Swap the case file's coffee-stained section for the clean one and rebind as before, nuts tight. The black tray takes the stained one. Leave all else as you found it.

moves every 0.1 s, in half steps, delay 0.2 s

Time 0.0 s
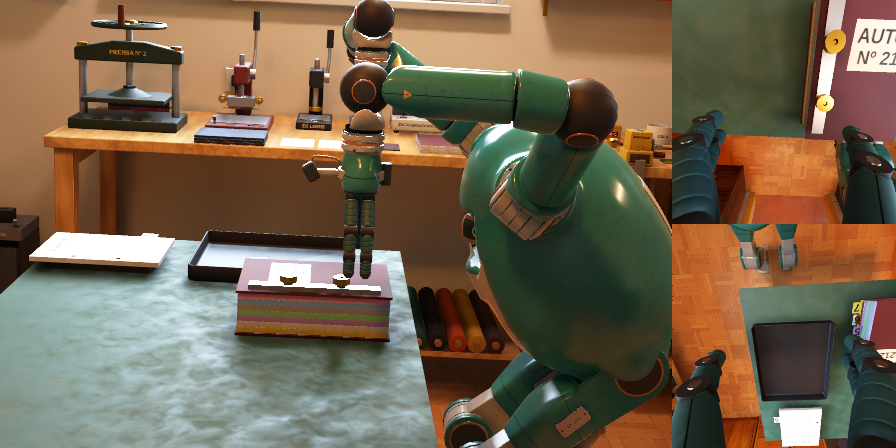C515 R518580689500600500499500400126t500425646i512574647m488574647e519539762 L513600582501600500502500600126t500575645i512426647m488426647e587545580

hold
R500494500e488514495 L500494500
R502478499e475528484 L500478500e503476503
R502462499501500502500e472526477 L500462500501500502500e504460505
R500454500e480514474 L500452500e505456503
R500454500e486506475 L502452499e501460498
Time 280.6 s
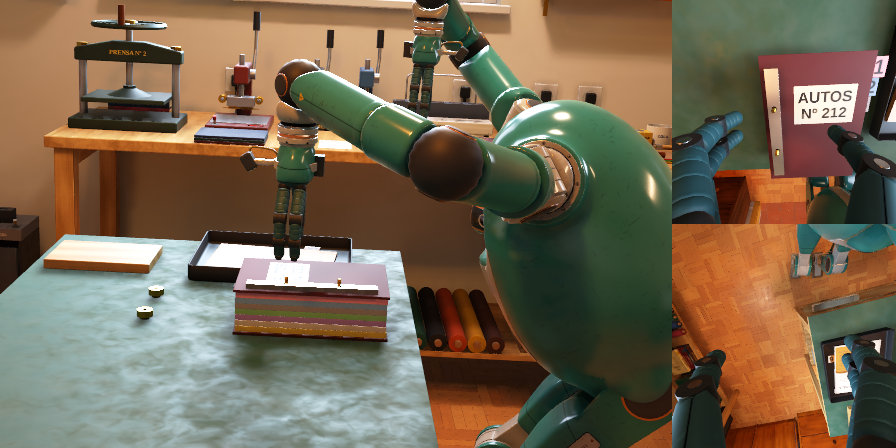C515 R547568739500600500479500402126t500425646i512574647m488574647e577541800 L486601603500600501513499599092t500557646i512449647m488447647e534560548

L409500551501530502500t500492500i500512500m500511500e432496567
L408500549501532502500t500491500i500512500m500512500e439486572
L406500550499532502500t500491500i500506500m500512500e444486579
L408504549499530502500t500491500i500505500m500505500e449494581
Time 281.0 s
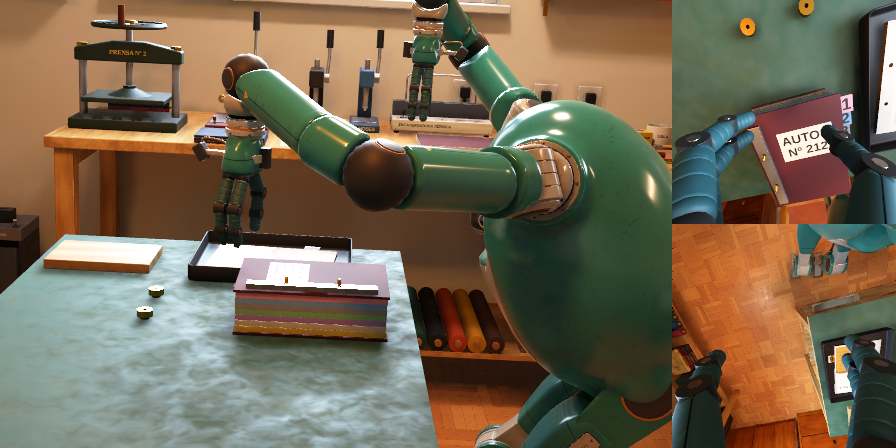C515 R547567739500600500479500402126t500425646i512574647m488574647e577541800 L466601614501600501536499593071t500549646i512462647m488460647e516566563

L414510548501530502500t500489500i500504500m500505500
L422524541501532502500t500488500
L429536537501532504500t500496499i500505499m500506499
L442552529501530502500t500486496i500513497m500513497
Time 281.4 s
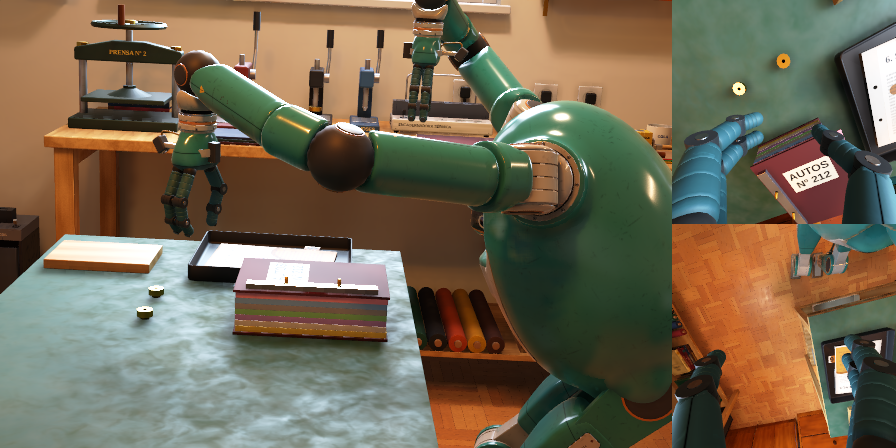C515 R547568739501600500479500402126t500425646i512574647m488574647e577542800 L447603625501600500556499583051t500538646i512470647m488469647e504564581

L454562522501530502500t500497500i500500499m500500499
L469566515501530502500i500497501m500497501
L482566509501532502500
L489556505499528502500i500497501m500497501
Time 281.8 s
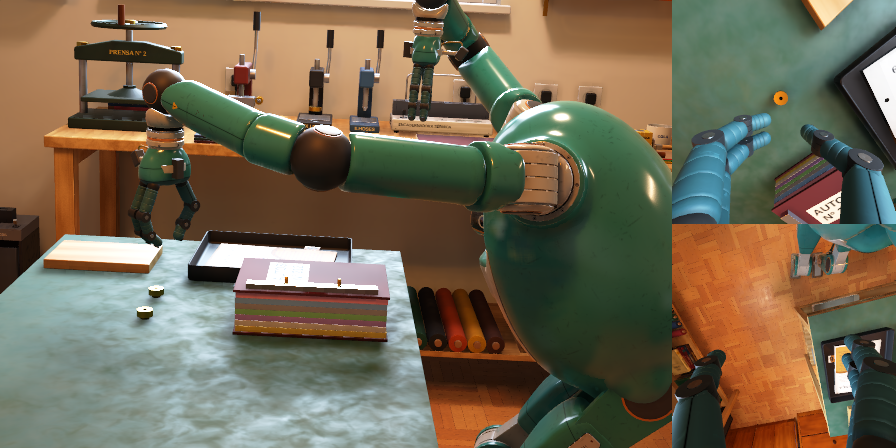C515 R547568739500600500479500402126t500425646i512574647m488574647e577541800 L435613632501600500574499567030t500526644i512478645m488478645e498568595

L494544502499520502500
L498528501500512500500
hold
hold
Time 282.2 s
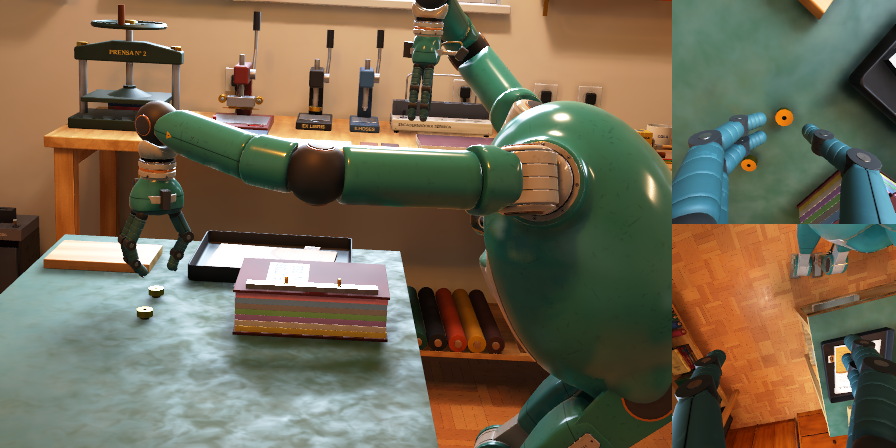C515 R547568739500600500479500402126t500425646i512574647m488574647e577542800 L432625633500600500586500551039t500529646i512473647m488473647e497574597

L500498500501500502500
hold
hold
hold
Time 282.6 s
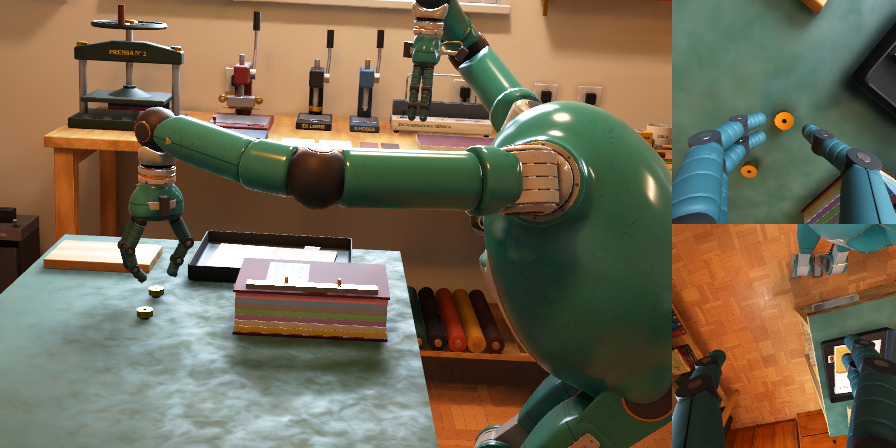C515 R547568739500600500479500402126t500425646i512574647m488574647e577542800 L432626633500600500587500549039t500529646i512472647m488472647e497575597

L502508499t500496499i500502499m500503499
L502516499t500487497i500509498m500510498
L502526499t500495499i500503499m500504499
L502532501t500487496i500511498m500510498
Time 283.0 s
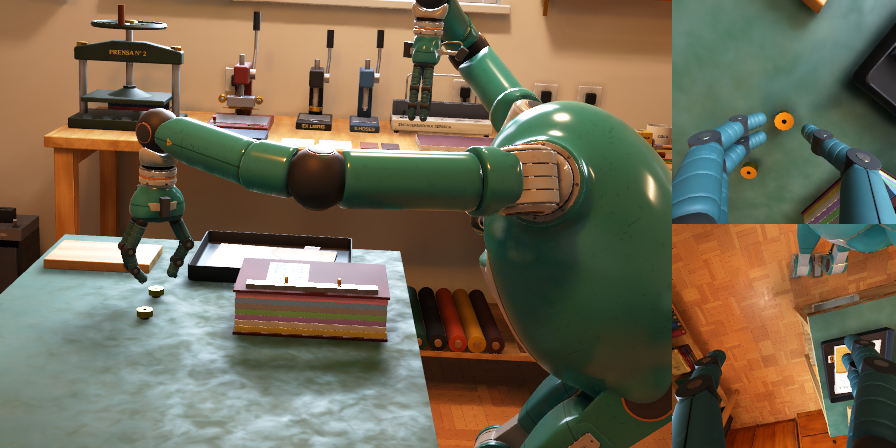C515 R547568739500600500479500402126t500425646i512574647m488574647e577542800 L432627633500600500587500549036t500527645i512473646m488474646e497575597

L502530501t500505501i500498501m500498501e499508498
L500520500
L500510500t500509503
L502506499499500498500t500504502i500498501
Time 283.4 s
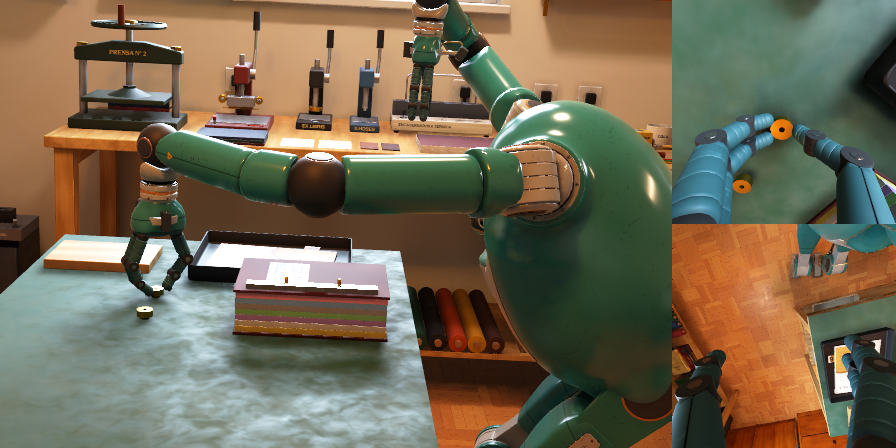C515 R547567739500600500479500402126t500425646i512574647m488574647e577541800 L432633633500600500587500549023t500520644i512479645m488480646e498578596

Lt500501500
hold
Lt500495500i500504500m500504500
Li500505500m500505500
L498502501i500505500
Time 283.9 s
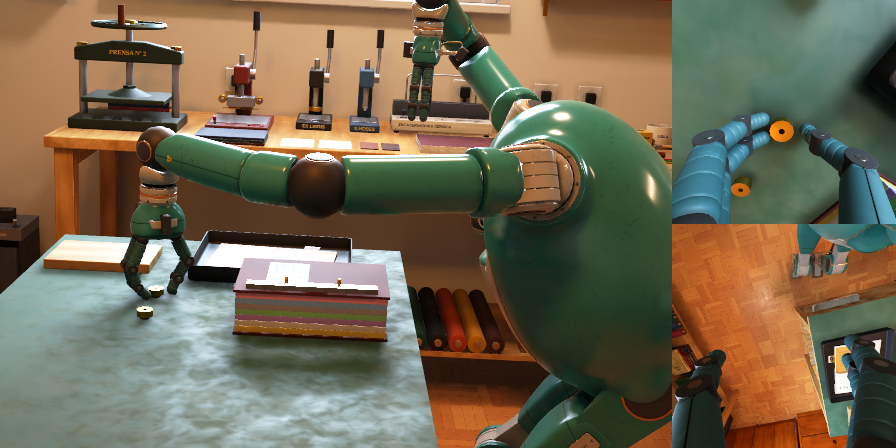C515 R547568739500600500479500402126t500425646i512574647m488574647e577541800 L433634633500600500587500549032t500525645i512476647m488477646e498578596

Lt500495500i500505500m500505500
Lt500499500i500501500m500501500
L500502500t500490497i500508498m500507498
Lt500480491i500516494m500515494
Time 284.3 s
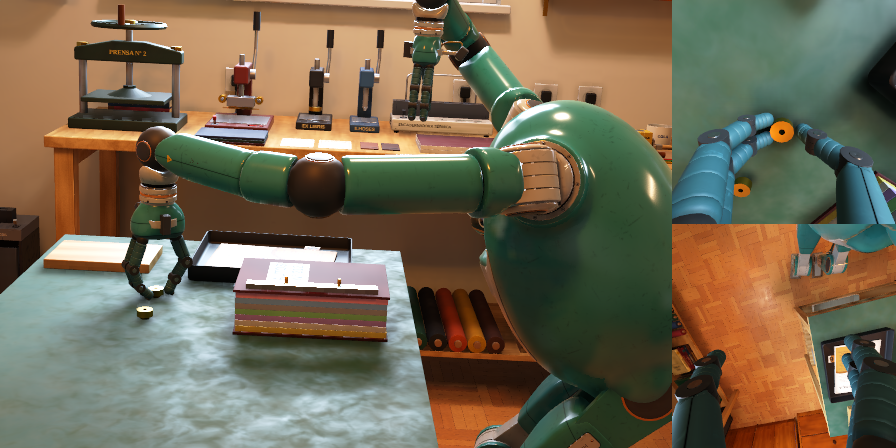C515 R547568739500600500479500402126t500425646i512574647m488574647e577541800 L433634633500600500587500549022t500521646i512481647m488482646e498578596

Lt500473487i500521491m500520492
Lt500477488i500518492
Lt500479490
Li500517493m500518493
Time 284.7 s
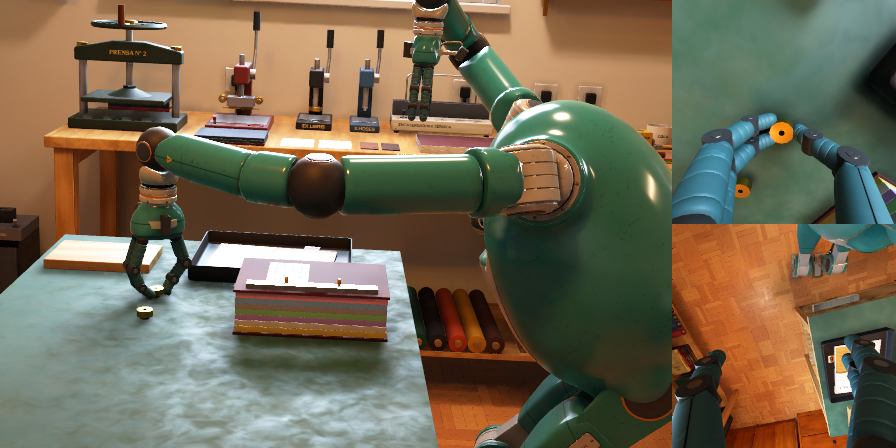C515 R547568739500600500479500402126t500425646i512574647m488574647e577541800 L432634633500600500587500549014t500516644i512484646m488484646e498578596

Lt500480491m500517493
Lt500481491
L500498500i500516494
L500488500
L500474500
L502452499500492500500t500482492m500516494
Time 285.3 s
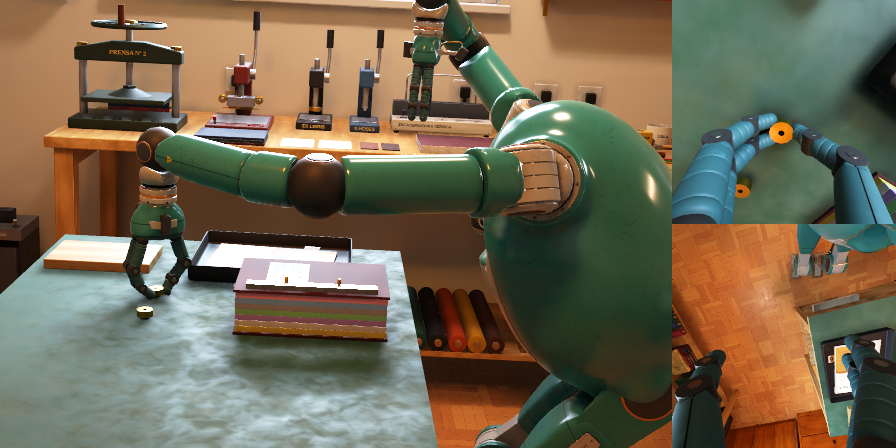C515 R547568739500600500479500402126t500425646i512574647m488574647e577541800 L433634633500600500587500549014t500515644i512484646m488484646e498578596

L505432496500482500500
L512418492500470500500
L521416486500460500500i500515494
L535422477502456499500t500483492
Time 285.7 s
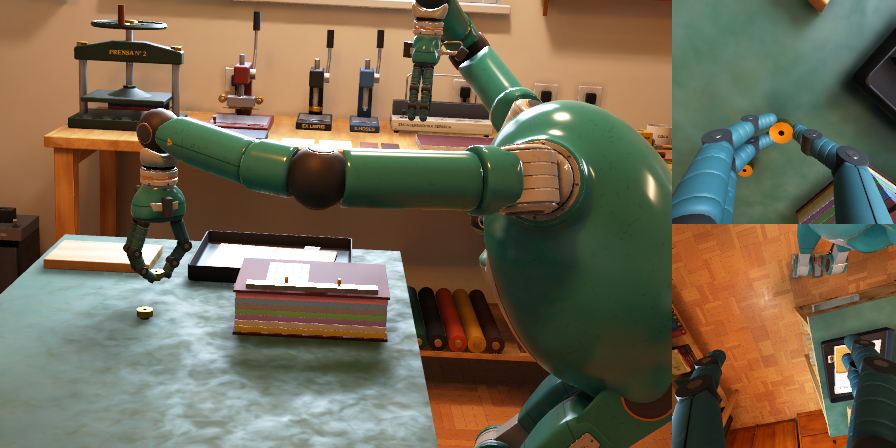C515 R547568739500600500479500402126t500425646i512574647m488574647e577541800 L433625633500600500584500555014t500516644i512484646m488484646e498574596

L549430469502456499500e523466441
L563444459500456500500
L574458452500456500500
L581480448499456498500
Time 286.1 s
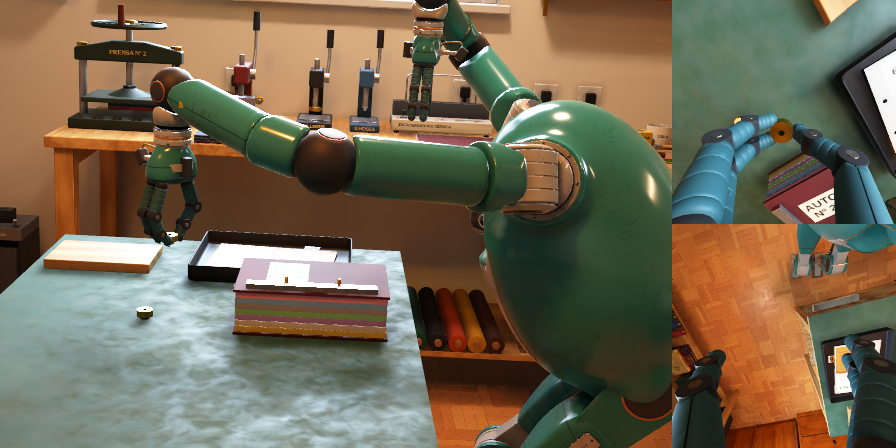C515 R547568739500600500479500402126t500425646i512574647m488574647e577541800 L440608628500600501563500578014t500516644i512484646m488485646e501567587

L584488445501456498500
L588496444501454498500
L588500444501454498500
L588502444499456498500
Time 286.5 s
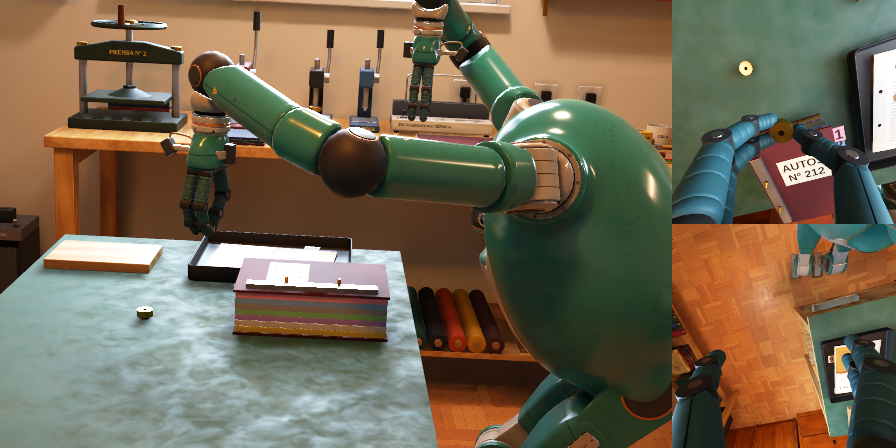C515 R547568739500600500479500402126t500425646i512574647m488574647e577541800 L457602617499600500535500594014t500516644i512484646m488485646e511564569

L586502446499456498500
L579502450501456498500
L567502458501458498500
L547500470502466499500
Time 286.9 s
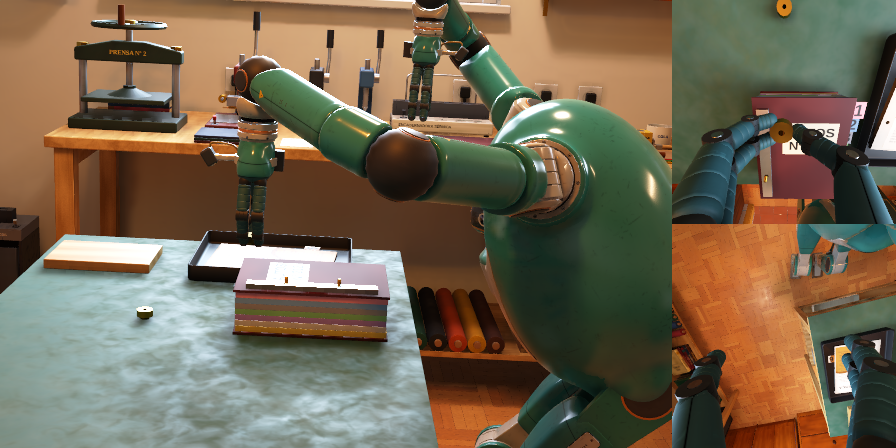C515 R547568739500600500479500402126t500425646i512574647m488574647e577541800 L476601605499600500502500600014t500516644i512484646m488485646e527560553

L530500481500474500500
L514500490499486498500
hold
hold
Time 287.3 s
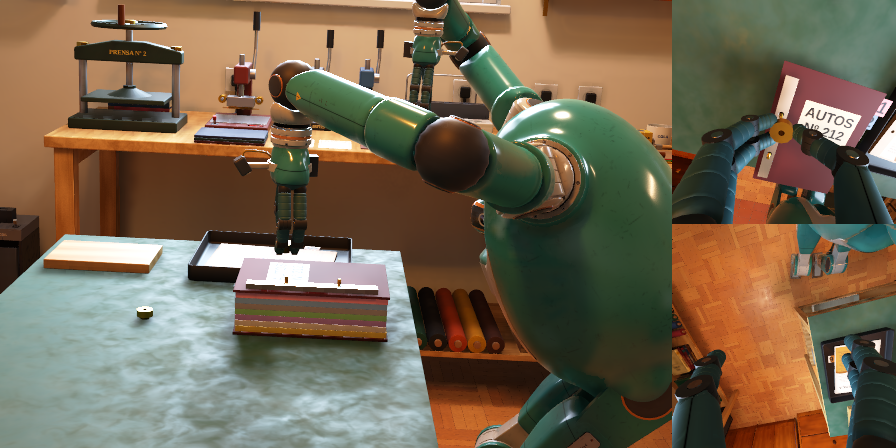C515 R547568739500600500479500402126t500425646i512574647m488574647e577541800 L487602598499600500476500597014t500516644i512484646m488485646e540555546

hold
Lt500484493m500515494
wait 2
L500508500500494500500
L499520502500486500500
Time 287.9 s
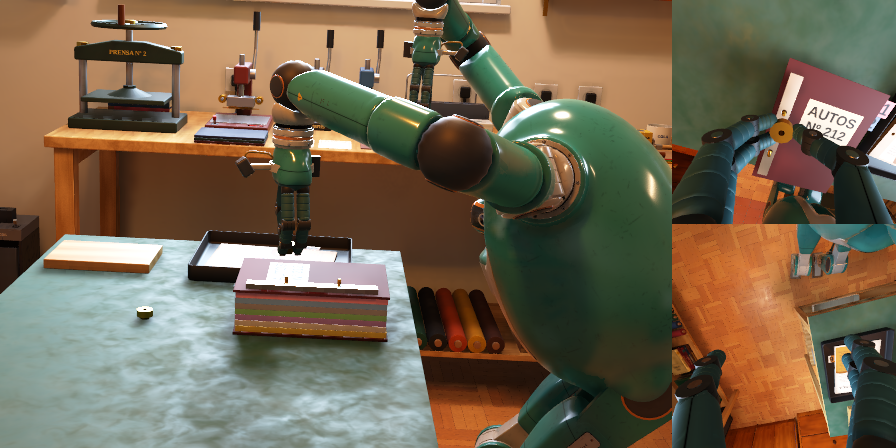C515 R547568739500600500479500402126t500425646i512574647m488574647e577541800 L487602598500600500474500597014t500516644i512484646m488485646e540555546

L499530502500476500500
L499536502500472500500
L498534501501478502500
L500530500501486502500
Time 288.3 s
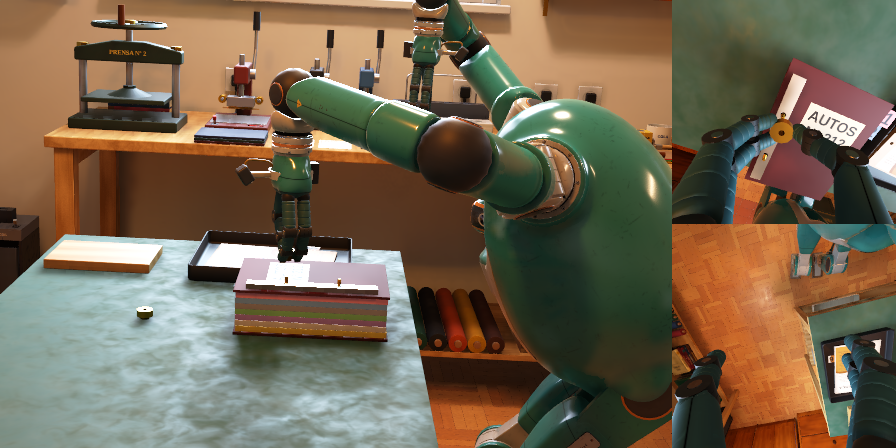C515 R547568739500600500479500402126t500425646i512574647m488574647e577541800 L487605598500600500465500594014t500516644i512484646m488485646e540555546

L500522500500492500500
L500516500
hold
L500502500
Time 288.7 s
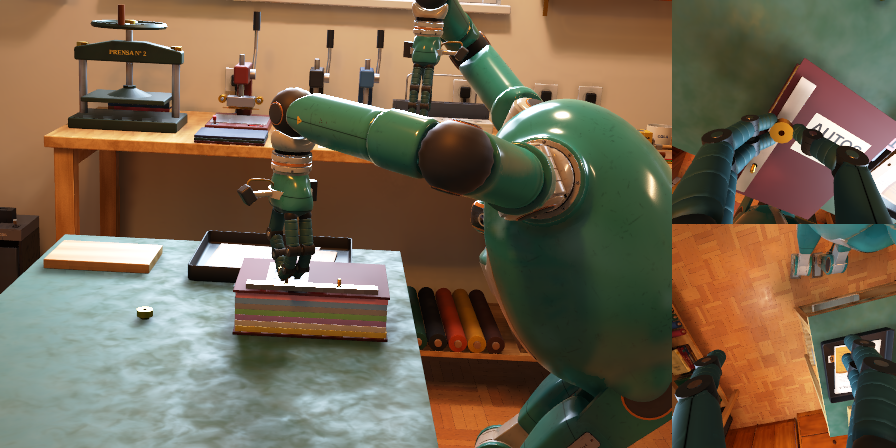C515 R547568739500600500479500402126t500425646i512574647m488574647e577541800 L487612598500600500453500588014t500516644i512484646m488485646e540556545

hold
hold
L499500502500524500500t500484493i500514495
L501502502500550500500
L501502502500578500500
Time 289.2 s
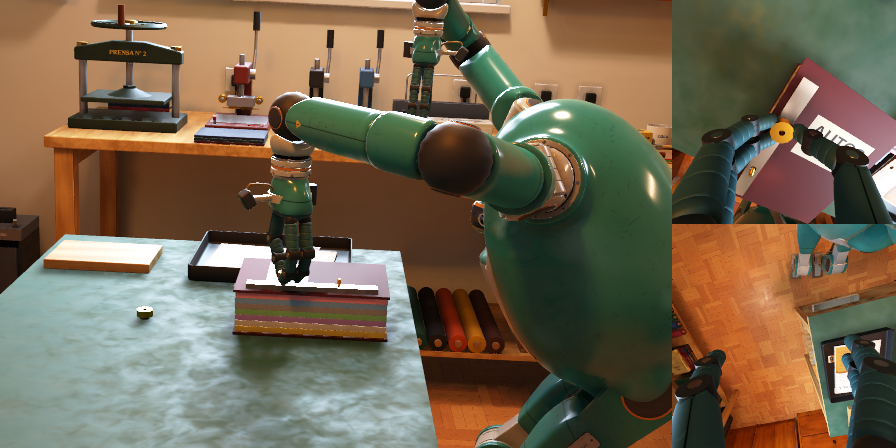C515 R547568739500600500479500402126t500425646i512574647m488574647e577541800 L487613598500600500453500588014t500516645i512485646m488485646e540556545

L501502502500598500500
L501502502500606500500
L500500500500610500500
L500500500500610500500
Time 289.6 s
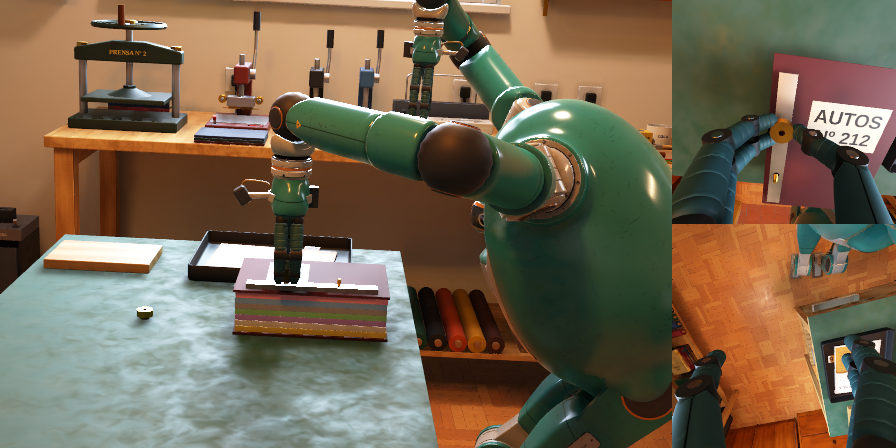C515 R547568739500600500479500402126t500425646i512574647m488574647e577541800 L487613598500600500504500600014t500516645i512485646m488485646e540557545

L502502499500610500500
L502502499500608500500
L500500500498610501500
L500500500498610501500
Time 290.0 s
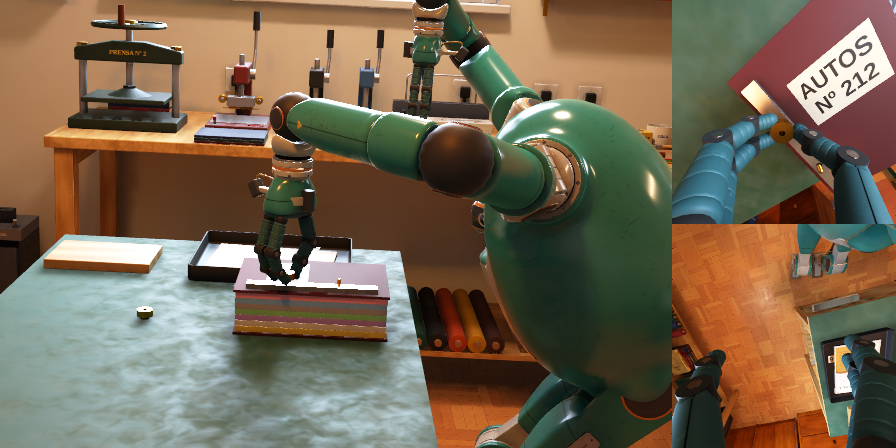C515 R547568739500600500479500402126t500425646i512574647m488574647e577541800 L488613598500600500575500566014t500516645i512485646m488485646e541557545

L500502500500610500500e504492501
L499500498500608500500i500512495m500514494
L499500498498608501500
L498500499498610501500
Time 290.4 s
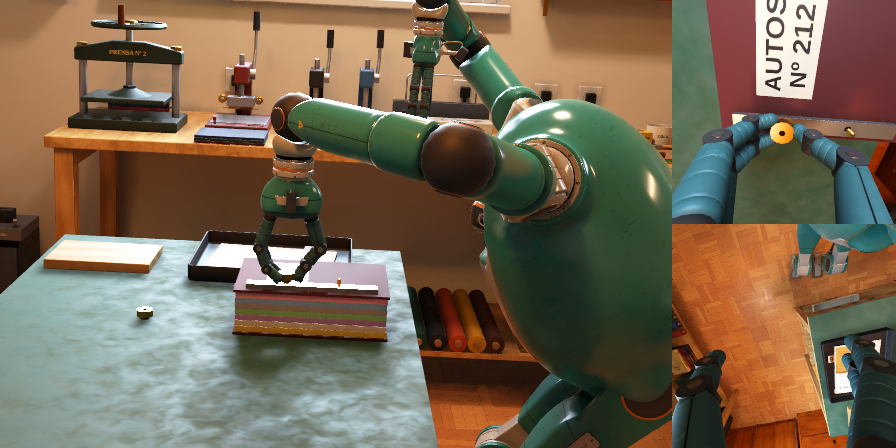C515 R547568739500600500479500402126t500425646i512574647m488574647e577541800 L488613598500600500600500491014t500516645i512485646m488485646e541556545

L498500499498610501500
L498500501498610501500
L498500501498610501500
L498500501498610499500
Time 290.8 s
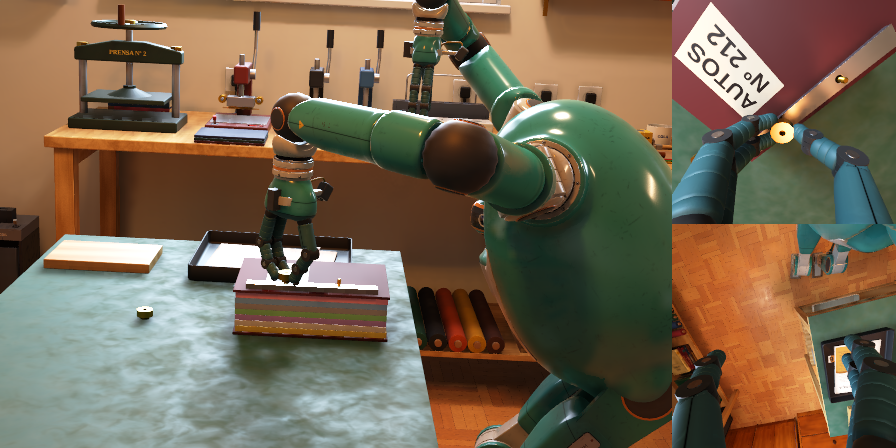C515 R547567739500600500479500402126t500425646i512574647m488574647e577541800 L488613597499600500563501422014t500516645i512485646m488485645e542556545

L498500501498608499500
L498500501500608500500
L498500501500610500500
L496500501498610501500t500482493i500513495
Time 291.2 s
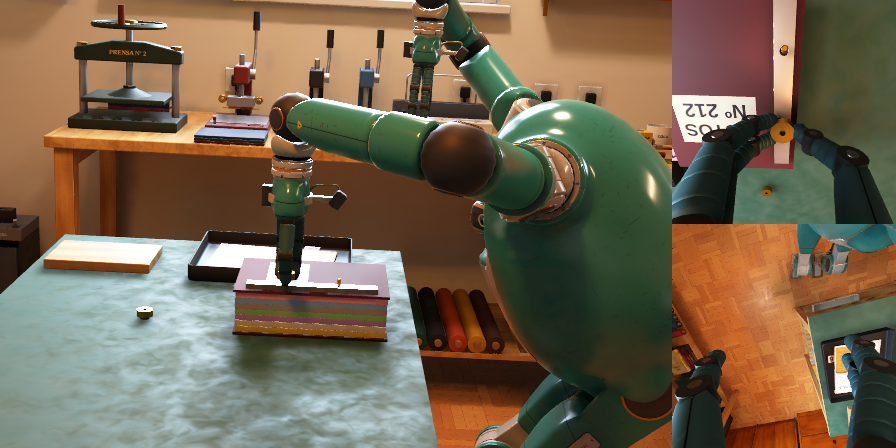C515 R547568739500600500479500402126t500425646i512574647m488574647e577541800 L487613597500600500487500401014t500517645i512485646m488485645e541556545

L496500501498610501500
L499500502498610501500
L499500502498610501500
L499500502500608500500t500484493i500512495m500513495e499496502
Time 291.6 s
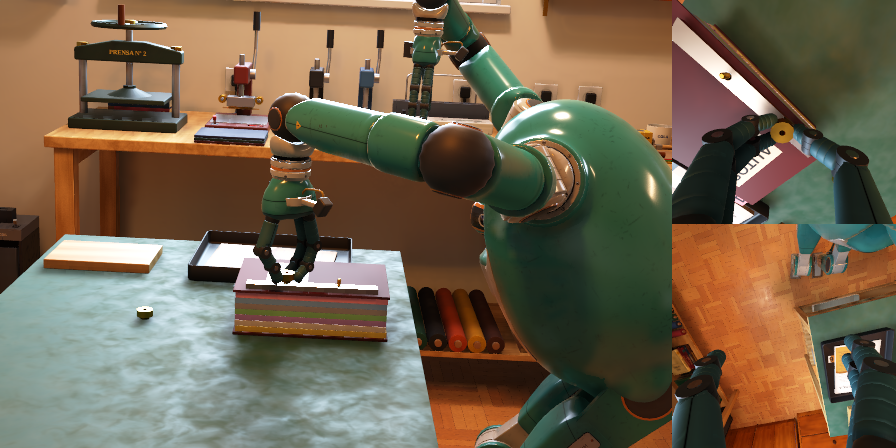C515 R547568739500600500479500402126t500425646i512574647m488574647e577541800 L487613597500600500419500441014t500516645i512485646m488485645e541557545

L499500502500608500500
L499500502498610501500t500486494i500511496m500512496
L499500502498604501500
L499500502500564500500
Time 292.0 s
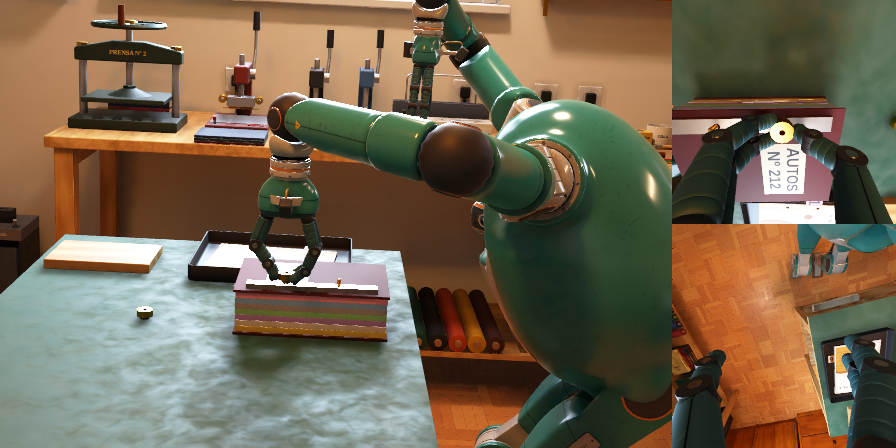C515 R547568739500600500479500402126t500425646i512574647m488574647e577541800 L487613598500600500402500518014t500516645i512485646m488485646e540557545

L499500502501524502500t500487494i500511496
hold
Lt500487495m500512495
L498500501500498500500t500490496i500508497m500509496
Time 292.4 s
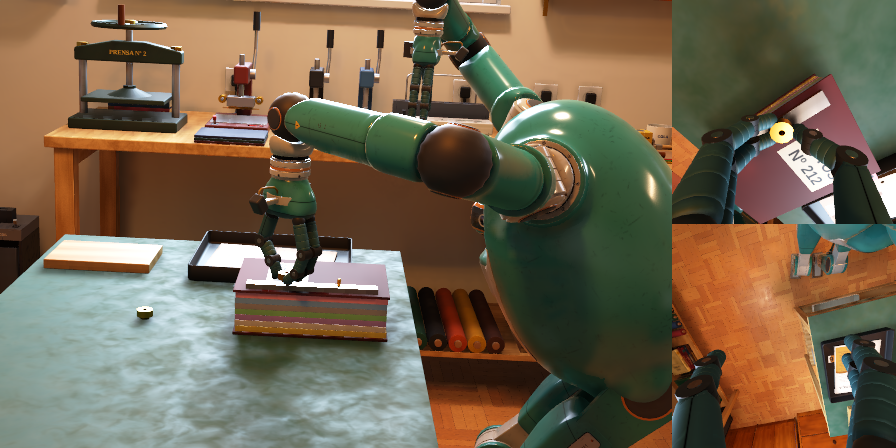C515 R547567739500600500479500402126t500425646i512574647m488574647e577541800 L487613598500600500422500563015t500516645i512484646m488485646e540557545

L500500500500496500500t500497499i500503499m500503499
L500500500500494500500t500501500i500499500m500499500
L500500500500490500500t500502500i500498500m500498500
L498500501500484500500t500503500i500497500m500497500
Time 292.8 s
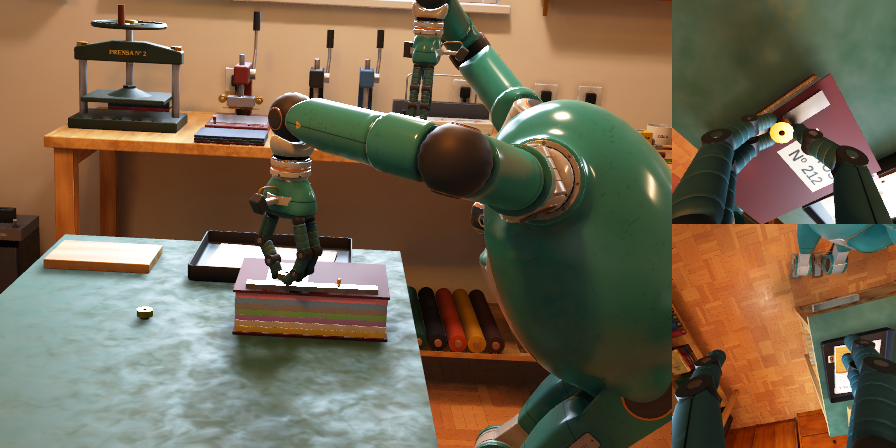C515 R547568739500600500479500402126t500425646i512574647m488574647e577541800 L487613598500600500422500562016t500517645i512484646m488484646e540557545

L500500500500468500500t500504500i500496500m500496500
L500500500502450499500t500505500i500494500m500495500
L500498500502424499500t500504500i500495500m500495500
L499498498502404499500i500497500m500497500
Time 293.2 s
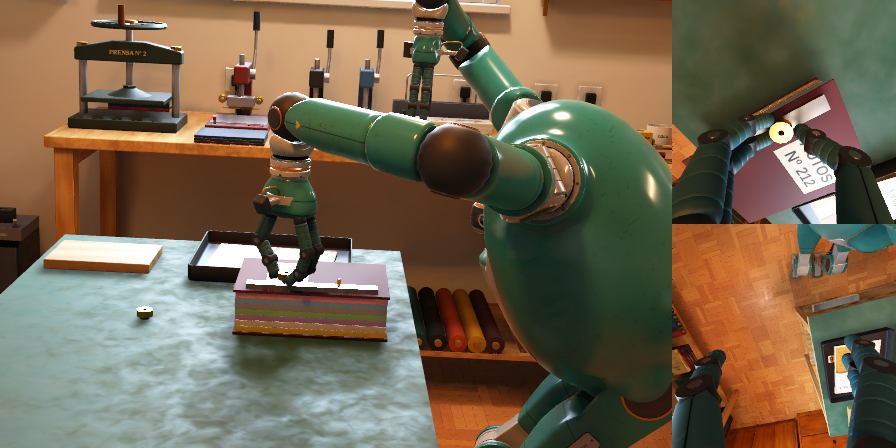C515 R547568739500600500479500402126t500425646i512574647m488574647e577541800 L487613598500600500414500551023t500520645i512480646m488481646e540557545

L499500498500394500500
L501500498500392500500t500501500
L501500498502392499500
L501498498502392499500
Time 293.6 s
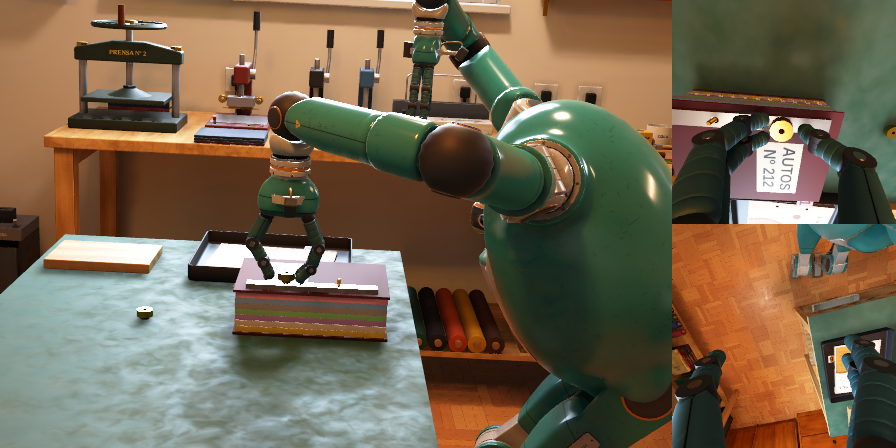C515 R547568739500600500479500402126t500425646i512574647m488574647e577541800 L487613598500600500401500488031t500524645i512476646m488477646e540557545

L502498499502392499500
L502500499502392499500
L502500499500392500500
L502500499500392500500
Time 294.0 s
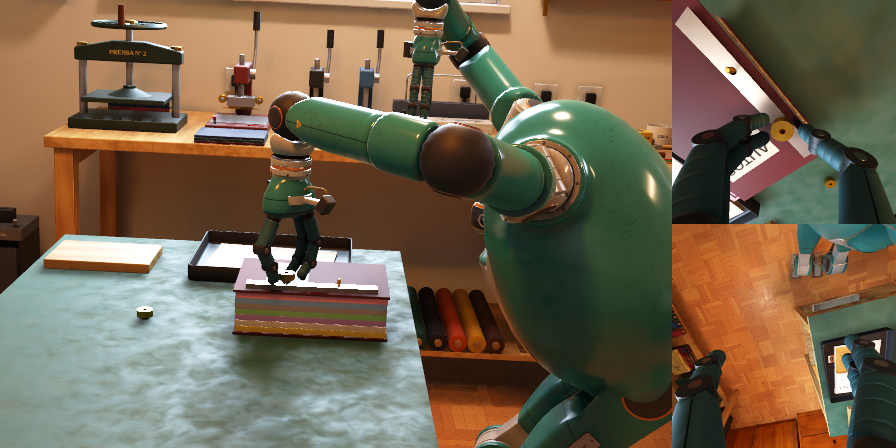C515 R547568739500600500479500402126t500425646i512574647m488574647e577541800 L487613597500600500439500421031t500525645i512476646m488477646e541557545

L502502499502392499500
L502500499502392499500e502492501
L500500500502392499500
L501498502502392499500
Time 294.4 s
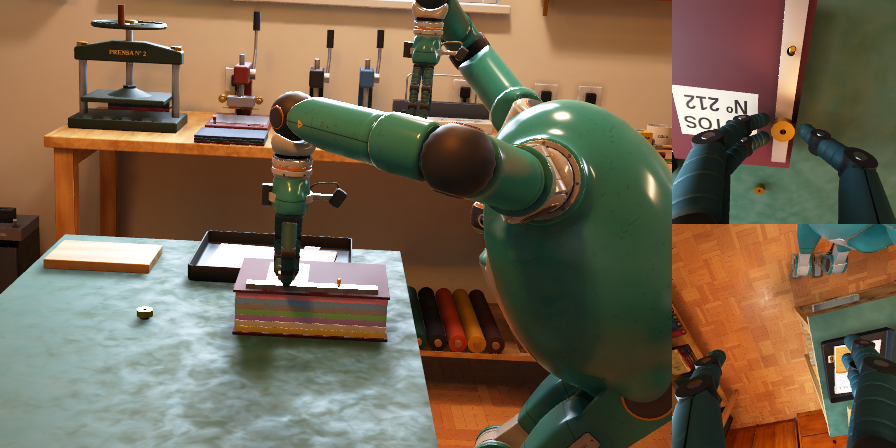C515 R547568739500600500479500402126t500425646i512574647m488574647e577541800 L487613597500600500515500401031t500525645i512476646m488476646e541557545

L502502501502392499500
L501500502500392500500
L501500502500392500500
L501500502502392499500
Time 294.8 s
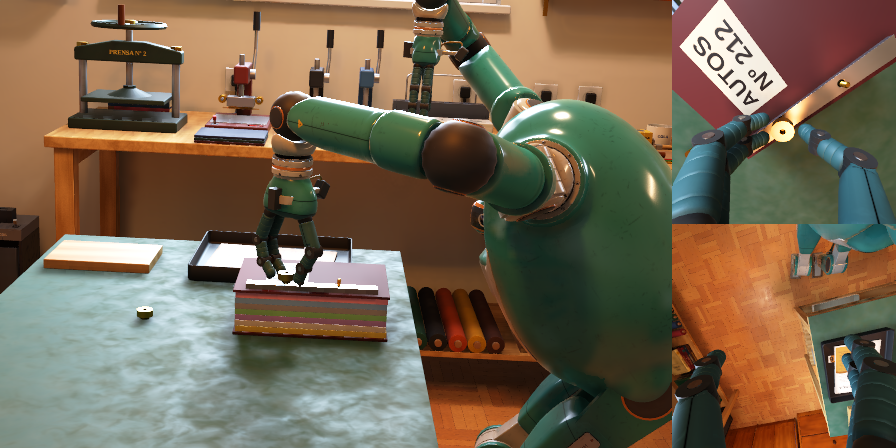C515 R547568739500600500479500402126t500425646i512574647m488574647e577541800 L488613598500600500581500442031t500525645i512476646m488476646e541556545

L501500502502392499500
L499500502500392500500
L499500502500392500500
L498500501502392501500
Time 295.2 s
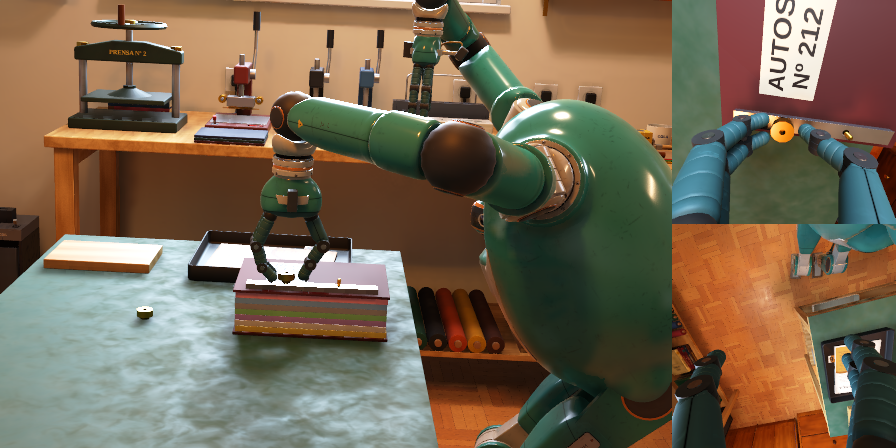C515 R547568739500600500479500402126t500425646i512574647m488574647e577541800 L488613598500600500598500518031t500525645i512476646m488476646e541556545

L500500500502392501500
L500500500502392499500
L498500501502392499500
L496500501500392500500
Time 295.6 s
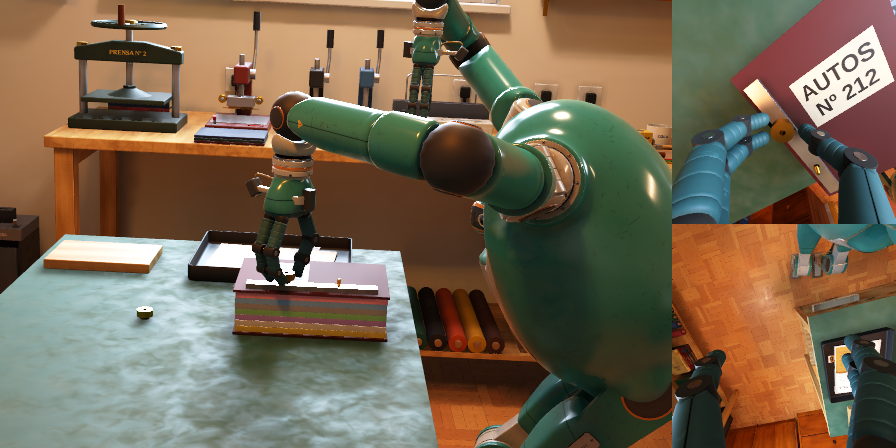C515 R547568739500600500479500402126t500425646i512574647m488574647e577541800 L487613598500600500556500583031t500525645i512476646m488476646e541556545

L498500501500392500500e499496502
L498500501502400499500
L500498500502436499500
L500500500500476500500
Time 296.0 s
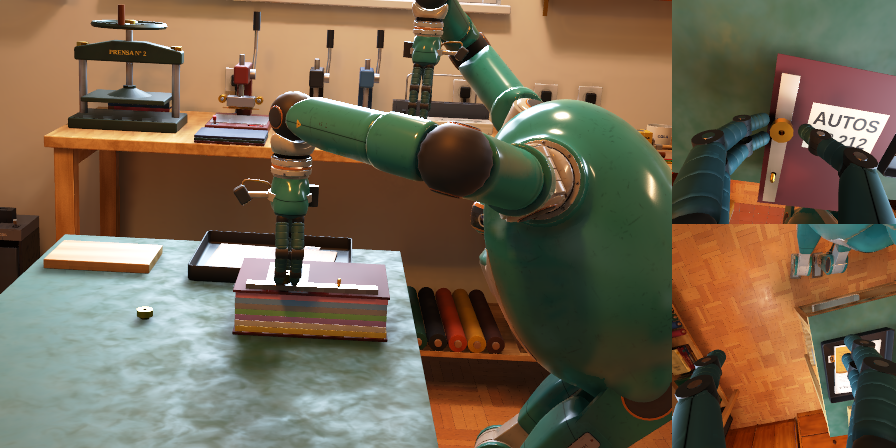C515 R547568739500600500479500402126t500425646i512574647m488574647e577541800 L487613598500600500480500598031t500525645i512476646m488476646e540556545

hold
hold
L500502500500502500500t500496500i500504500m500503500
L500504500500506500500
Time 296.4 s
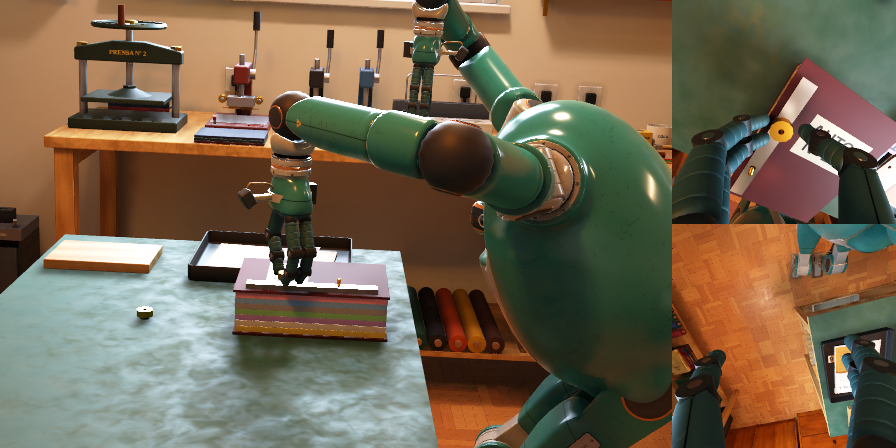C515 R547567739500600500479500402126t500425646i512574647m488574647e577541800 L487613598500600500453500588031t500525645i512476646m488476646e540556545

L499504498500518500500t500495500i500504500m500504500
L500502500500536500500t500496500i500504500m500504500
L502500499500566500500t500496500i500504500
L502500499498594501500t500497500i500504500m500504500
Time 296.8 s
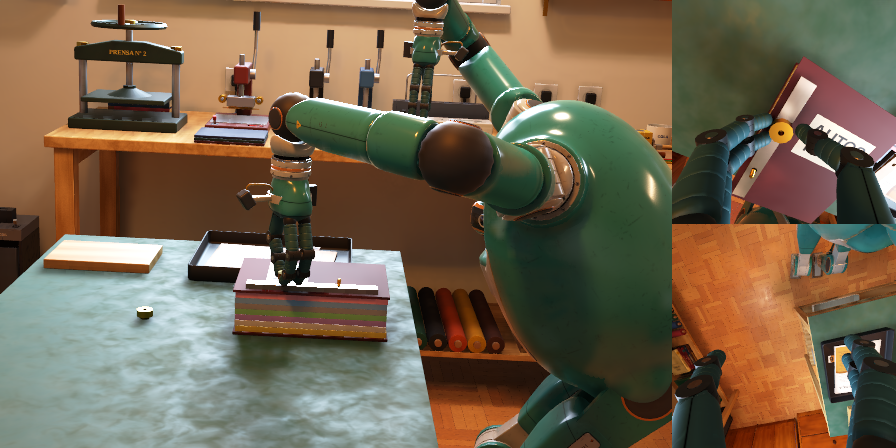C515 R547568739500600500479500402126t500425646i512574647m488574647e577541800 L487613598500600500458500591024t500521645i512480646m488479646e540556545

L502500499498608501500t500500501i500499500
L502500499498610499500t500488495i500508497m500508497
L502500499498610501500t500476488i500517493m500516494
L500500500500610500500t500473485i500520491m500518492
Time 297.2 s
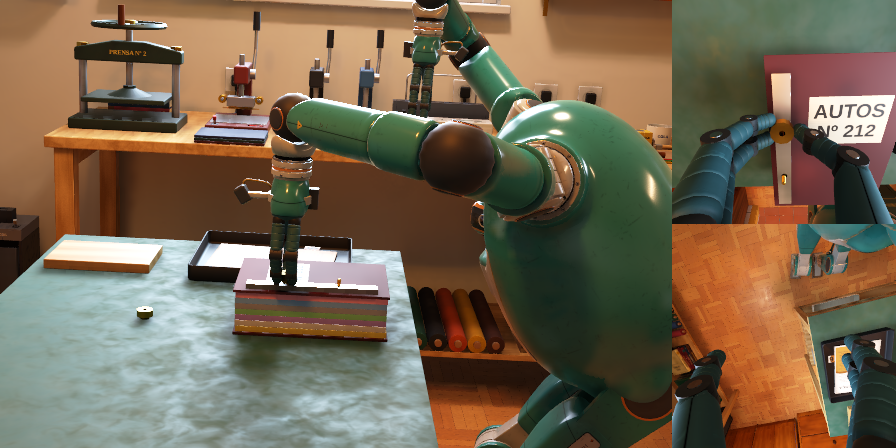C515 R547568739500600500479500402126t500425646i512574647m488574647e577541800 L487613598500600500519500598019t500518646i512483646m488482646e541556545

L499498498500610500500t500479489i500515494m500515494
L499498498498612501500t500477489i500517494m500517494
L499498498498610501500t500478489i500516494m500516494
L498498499500610500500
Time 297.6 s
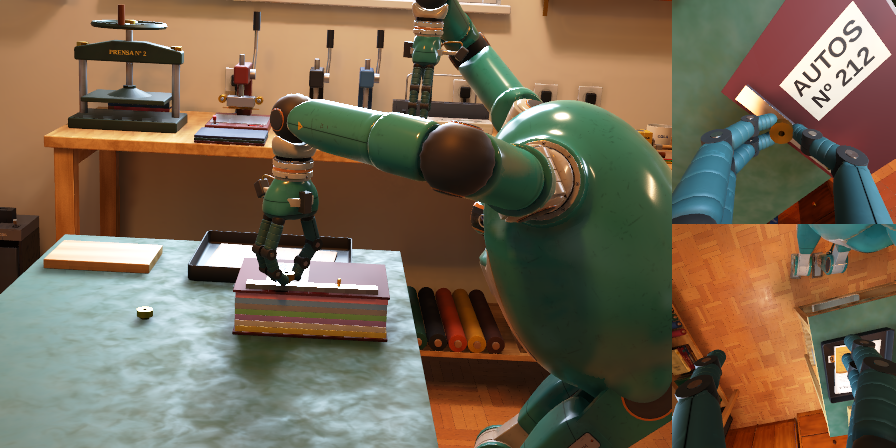C515 R547568739500600500479500402126t500425646i512574647m488574647e577541800 L488614598500600500585500553014t500515644i512485645m488484645e541557545

L498498499500610500500t500479490
L498498499498610501500i500515494m500515494
L498498499498612501500t500480491i500514495e501494502
L498498499500612500500
